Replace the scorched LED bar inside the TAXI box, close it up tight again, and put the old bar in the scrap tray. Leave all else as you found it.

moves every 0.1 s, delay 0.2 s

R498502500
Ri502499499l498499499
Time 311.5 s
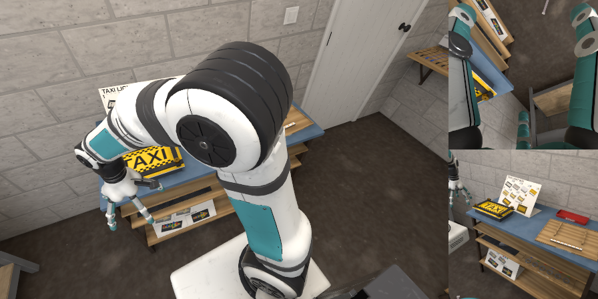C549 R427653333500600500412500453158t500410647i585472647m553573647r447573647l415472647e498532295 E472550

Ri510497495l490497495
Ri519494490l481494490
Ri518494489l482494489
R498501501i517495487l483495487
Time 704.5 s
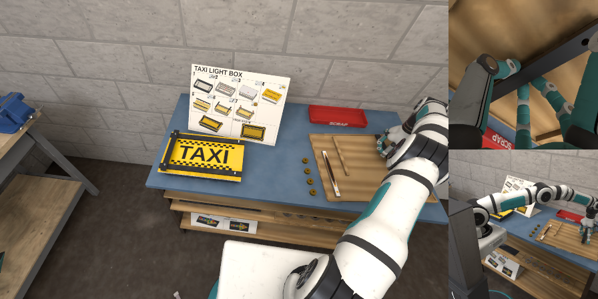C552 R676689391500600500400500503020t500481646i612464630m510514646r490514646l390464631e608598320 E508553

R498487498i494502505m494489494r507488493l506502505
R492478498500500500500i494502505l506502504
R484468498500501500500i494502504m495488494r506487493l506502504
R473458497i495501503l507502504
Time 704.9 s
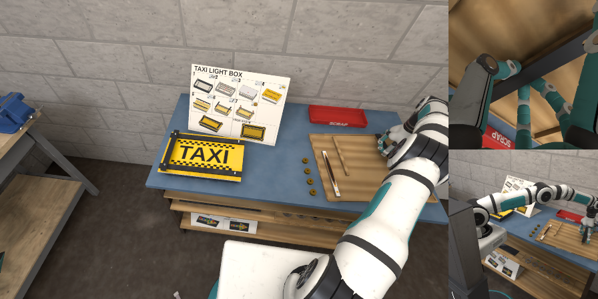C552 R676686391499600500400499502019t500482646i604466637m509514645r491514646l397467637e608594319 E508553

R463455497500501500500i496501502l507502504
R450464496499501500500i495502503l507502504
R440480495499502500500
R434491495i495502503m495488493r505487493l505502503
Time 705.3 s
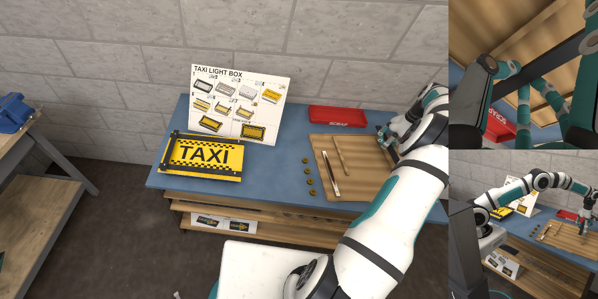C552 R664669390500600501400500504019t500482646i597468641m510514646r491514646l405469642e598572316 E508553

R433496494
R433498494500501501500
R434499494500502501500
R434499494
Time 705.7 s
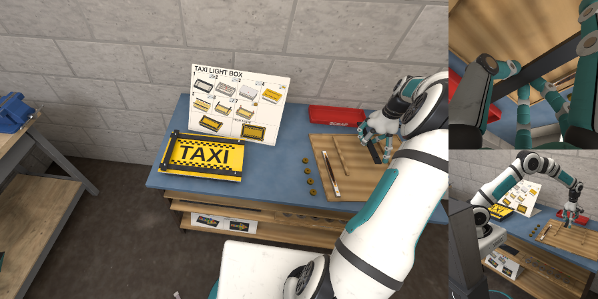C552 R636666388500600500400500505019t500481646i593470644m509514646r491514646l410471645e584555312 E508553

R434499494
R434498494500501500500
R435498494i499500500m496487493r504486492
R435498494500501501500
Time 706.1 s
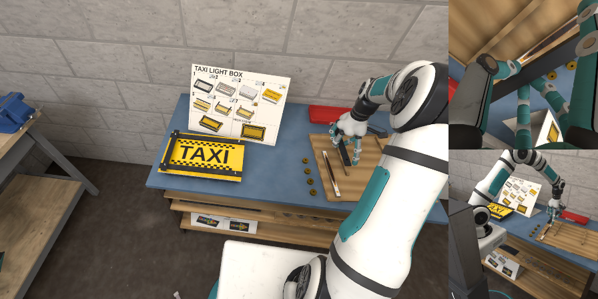C552 R608666386500600500400500507019t500481646i592470644m509514646r491514646l411471645e571546308 E508553

R435499495500502501500
R435499494i498501501r504487493
R435499494500501501500
R435499494500501501500
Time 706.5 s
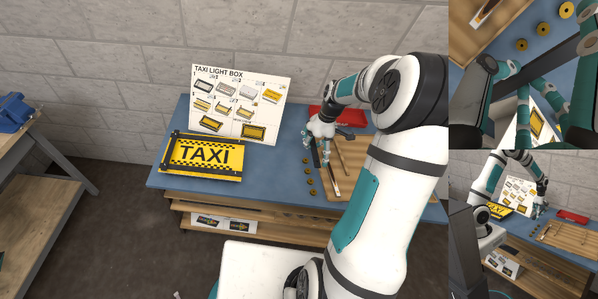C552 R580666385501600500400501510019t500481646i591471644m510514646r490514646l411471645e559541305 E508553

R435498494
R435498494500501501500
R435499495
R436499495500501501500m497487494r503486493
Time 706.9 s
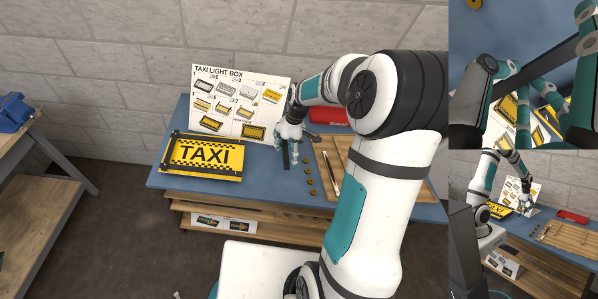C552 R552665383501600500401501511019t500481646i589471645m510514646r490514646l411471645e548539303 E508553

R439500495500502501500
R447505495
R456510496
R470512497
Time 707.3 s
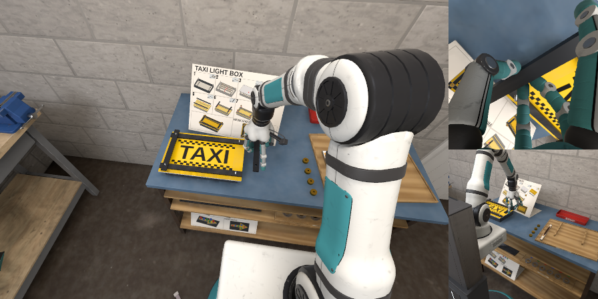C552 R525666381501600500401501513019t500481646i589471645m510513646r490513646l411471645e539540303 E508553

R482511498500501501500
R493506498
hold
hold
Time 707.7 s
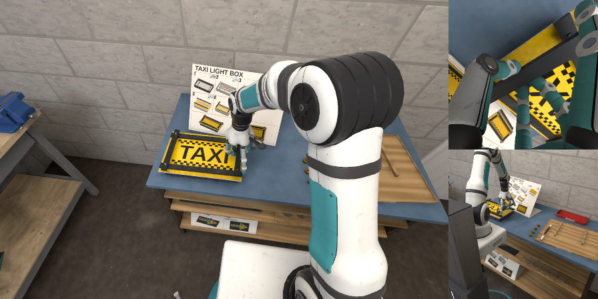C552 R513671380500600500401500514019t500481646i589471645m510513646r490513646l411471645e535542306 E508553

R501499499
Rt500517490m498487493r503486493
hold
R502499499
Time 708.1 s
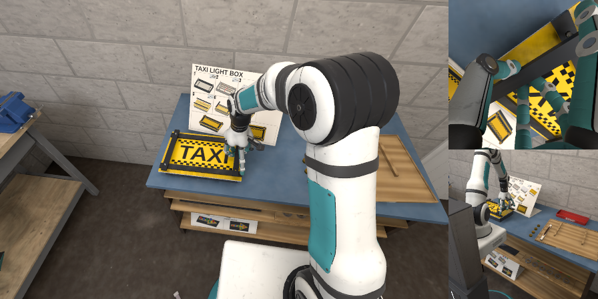C552 R513671380500600500401500514019t500481646i589471645m510513646r490513646l411471645e535542306 E508553

R503499499
hold
hold
hold
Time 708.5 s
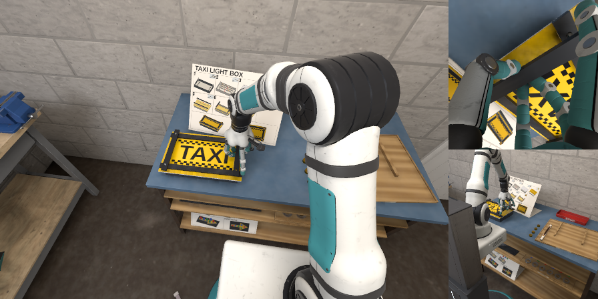C552 R513671380500600500401500514019t500481646i589471645m510513646r490513646l411471645e535542306 E508553

R500503500500500499500
R500508501500500498500
R500508501500500498500
R500506500
R499502499m499487494r502486493
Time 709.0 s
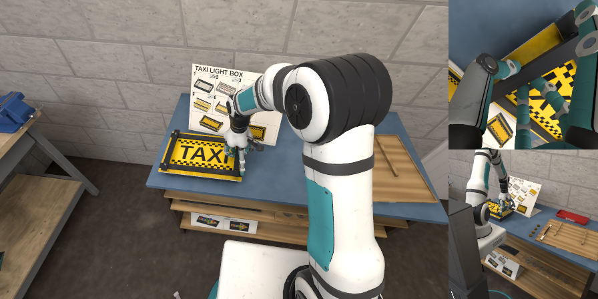C552 R513674381502600500401502514019t500481646i589471645m510513646r490513646l411471645e534544308 E508553

R499501499
R501500500
R502500500
R503499498
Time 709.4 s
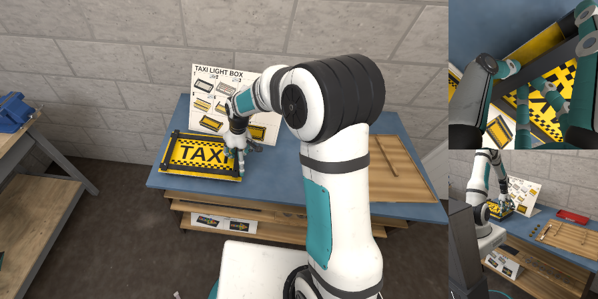C552 R512675381502600500401502514019t500481646i589471645m510513646r490513646l411471645e533544309 E508553

R504499497
R503499497
R501500497t500519489
R499500497
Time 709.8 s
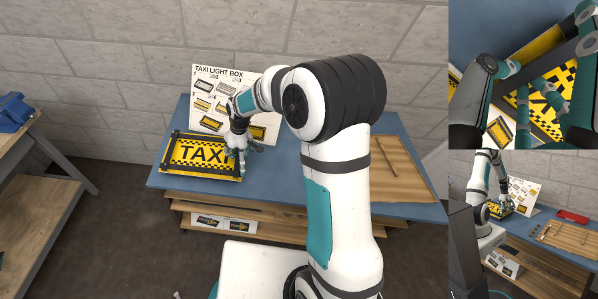C552 R513675381502600500401502514019t500481646i589471645m510513646r490513646l411471645e534544308 E508553

R499500498
R499500499
R501500499
hold
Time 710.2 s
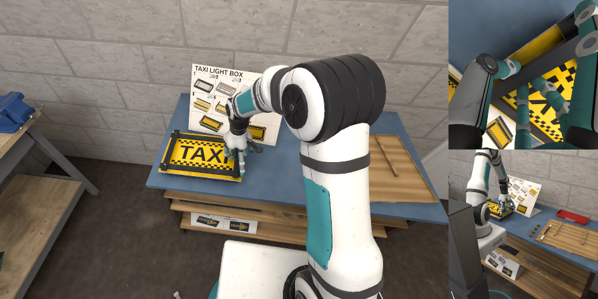C552 R513676381502600500401502514019t500481646i589471645m510513646r490513646l411471645e533544308 E508553

R502500499
hold
hold
R500502499
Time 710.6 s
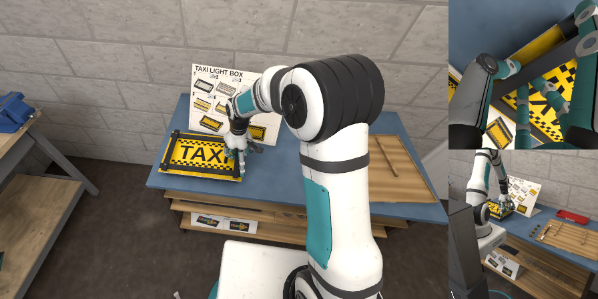C552 R513676381502600500401502514019t500481646i589471645m510513646r490513646l411471645e534544309 E508553

R500504499
R501503499m500487494r501487493
R501501499
hold
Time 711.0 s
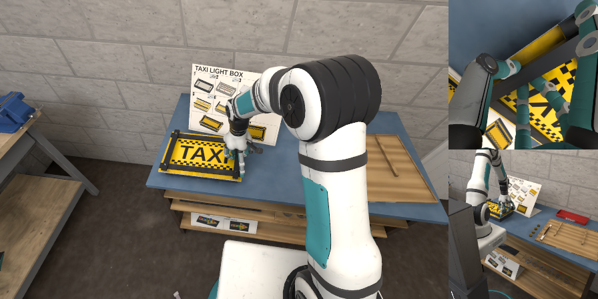C552 R513677381502600500401502514019t500481646i590471645m510513646r490513646l411471645e533545310 E508553

hold
R501499499
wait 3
R501499499
Ri499500500m500488495r501487495
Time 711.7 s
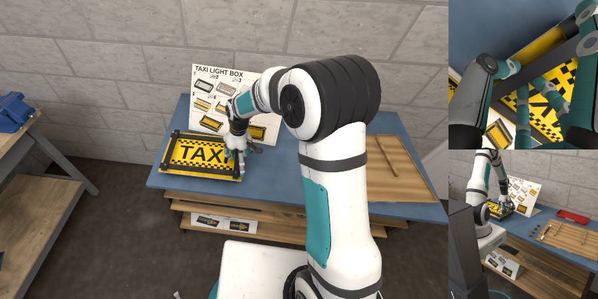C552 R513677381502600500401502514019t500481646i590471645m510513646r490513645l411471645e533545310 E508553

hold
hold
hold
hold
hold
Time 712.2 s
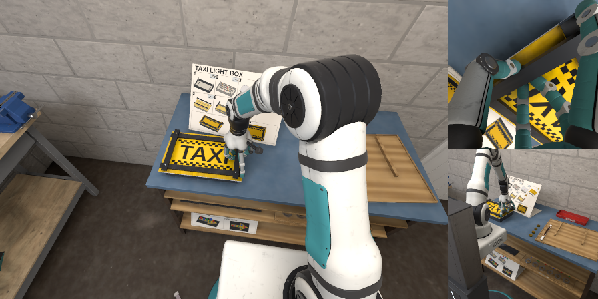C552 R513677381502600500401502514019t500481646i590471645m511513646r490513646l411471645e533545310 E508553

hold
Rt500515491m498491496r503491495
R501500499t500506497m500496498r500496498
R501501499t500499500i500500501m501500500r499500500
Ri499500500m501500500r499500500
Ri499500500m501500500r499500500
Rt500500499i500500499m501501500r499501500
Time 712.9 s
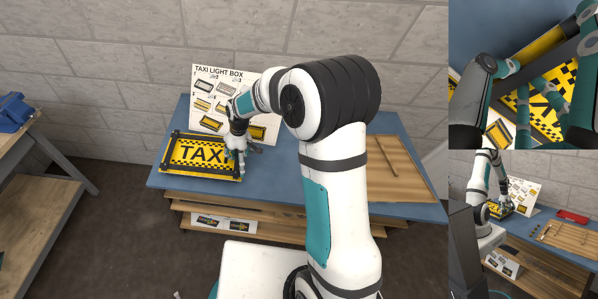C552 R513677381502600500401502514022t500478647i591471645m511514646r490514646l411471645e533545310 E508553

Rt500498500i499500500m502502500r498502500
Rt500494500i504499498m505507500r494507500l495498497
Rt500494500i513495493r495506500l483494490
Rt500497500i516494490m503505500
